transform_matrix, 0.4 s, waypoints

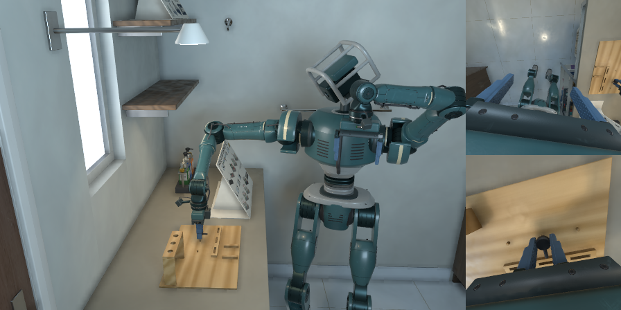R 342 -511 842, 0 -1 -100, -96 -28 0, 24. L 412 68 1260, 0 0 -100, 0 -100 0, 110. Base. Camera 1614 86 1683, -89 -31 -34, -33 94 -1
right matrix: 0.279 -0.960 0.004 0.342 -0.960 -0.280 -0.008 -0.511 0.009 -0.001 -1.000 0.842; gripper: 0.024
left matrix: 1.000 0.002 0.001 0.412 0.002 -1.000 -0.001 0.068 0.001 0.001 -1.000 1.260; gripper: 0.110
base: 0.000 0.000 0.000

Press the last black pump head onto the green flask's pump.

right matrix: 0.280 -0.960 0.003 0.230 -0.960 -0.280 -0.007 -0.579 0.008 -0.001 -1.000 0.895; gripper: 0.000
left matrix: 1.000 0.002 0.001 0.411 0.002 -1.000 -0.001 0.068 0.001 0.001 -1.000 1.261
